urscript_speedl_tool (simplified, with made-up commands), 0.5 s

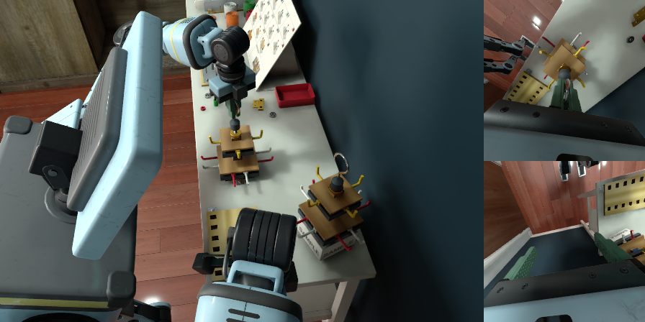R 13 655 266, 0 100 0, -13 0 99, 110. L -46 751 840, 0 100 0, 83 0 56, 4. Base. Camera 1837, -3 75 66, 100 3 0

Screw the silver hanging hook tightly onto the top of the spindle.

right: speedl(in_tool([0.000, 0.000, 0.000, 0.00, 0.00, 0.00]), a=5)
right: rq_move(0)
left: speedl(in_tool([0.000, 0.000, 0.025, -0.01, -0.01, 0.00]), a=5)
left: rq_move(255)
set_base([0.000, 0.000, 0.000])
